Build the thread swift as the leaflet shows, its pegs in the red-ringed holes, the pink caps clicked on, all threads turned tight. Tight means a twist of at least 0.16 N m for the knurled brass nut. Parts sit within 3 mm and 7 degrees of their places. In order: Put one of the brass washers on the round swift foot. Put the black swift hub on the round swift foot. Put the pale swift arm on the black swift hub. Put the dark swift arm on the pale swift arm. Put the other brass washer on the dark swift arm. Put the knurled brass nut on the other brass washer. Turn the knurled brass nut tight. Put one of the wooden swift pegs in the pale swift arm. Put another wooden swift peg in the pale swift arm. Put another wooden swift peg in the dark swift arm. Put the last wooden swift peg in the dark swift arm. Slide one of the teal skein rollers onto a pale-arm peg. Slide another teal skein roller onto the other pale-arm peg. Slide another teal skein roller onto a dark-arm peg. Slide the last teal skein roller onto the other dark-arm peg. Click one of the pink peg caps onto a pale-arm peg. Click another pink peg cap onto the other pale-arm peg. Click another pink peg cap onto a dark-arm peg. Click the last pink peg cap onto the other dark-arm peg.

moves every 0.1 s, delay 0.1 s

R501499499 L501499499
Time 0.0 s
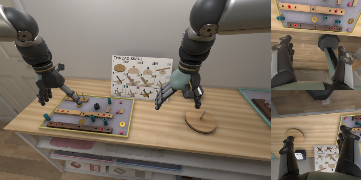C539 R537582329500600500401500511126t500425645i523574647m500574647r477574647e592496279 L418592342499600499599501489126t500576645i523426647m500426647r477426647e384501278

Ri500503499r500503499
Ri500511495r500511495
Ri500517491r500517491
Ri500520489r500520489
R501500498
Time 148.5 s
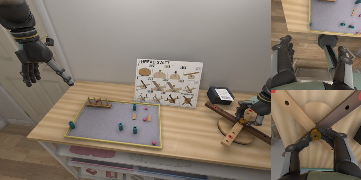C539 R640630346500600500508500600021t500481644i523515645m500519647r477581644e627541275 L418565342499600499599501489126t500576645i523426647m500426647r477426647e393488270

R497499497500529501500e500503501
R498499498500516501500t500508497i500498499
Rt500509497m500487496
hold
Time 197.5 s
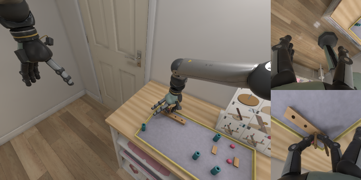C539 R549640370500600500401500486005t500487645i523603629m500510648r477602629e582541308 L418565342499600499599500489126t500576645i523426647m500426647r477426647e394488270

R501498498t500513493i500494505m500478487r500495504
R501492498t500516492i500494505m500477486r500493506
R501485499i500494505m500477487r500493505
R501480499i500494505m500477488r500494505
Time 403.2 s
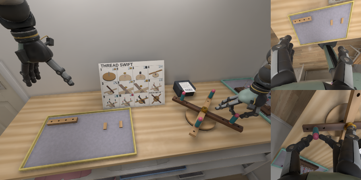C539 R623616345500600500420500560016t500482645i523589640m500516646r477577645e625528273 L418565342499600499599501489126t500576645i523426647m500426647r477426647e393488270

R500486495t500493500i500507495m500507500r500513493
R501477490i500509493r500517491
R502469483t500497500i500507495m500504500e502485486
R502466478r500511492e502480482
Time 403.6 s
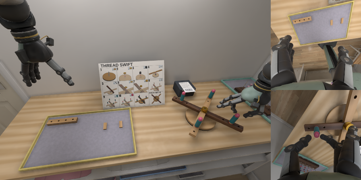C539 R624611343500600500420500560026t500477645i523593637m500521646r477587640e626526270 L418565342499600499599501489126t500576645i523426647m500426647r477426647e393488270

R502468477i500504497r500509493e502482482
R501474481i500504496r500508494e500485486
R501482487i500504496e497487491
R501489492i500504497e497490496
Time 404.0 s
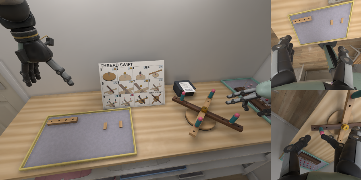C539 R625598335500600500420499560028t500476645i523597634m500522646r477600631e627519261 L418565342499600499599500489126t500576645i523426647m500426647r477426647e394488270

Ri500506495r500501499
hold
Ri500504496
Ri500502498
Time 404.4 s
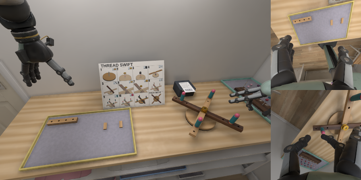C539 R625595333500600500420500560028t500476645i523600631m500522646r477602629e627516259 L418565342499600499599501489126t500576645i523426647m500426647r477426647e394488270

hold
hold
hold
hold
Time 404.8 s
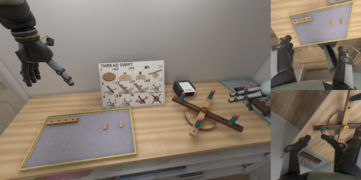C539 R625595333500600500420500560028t500476645i523602630m500522646r477603629e627516260 L418565342499600499599501489126t500576645i523426647m500426647r477426647e393488270

hold
hold
hold
hold
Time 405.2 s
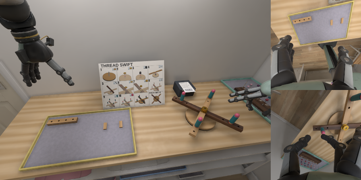C539 R625595333500600500420500560028t500476645i523602629m500522646r477603629e627516260 L418565342499600499599501489126t500576645i523426647m500426647r477426647e393488270

hold
hold
hold
hold
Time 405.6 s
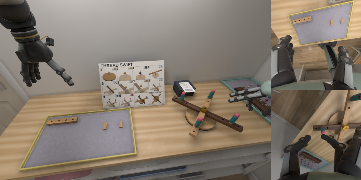C539 R625595333500600500420500560028t500476645i523602629m500522646r477603629e627516260 L418565342499600499599501489126t500576645i523426647m500426647r477426647e393488270

done
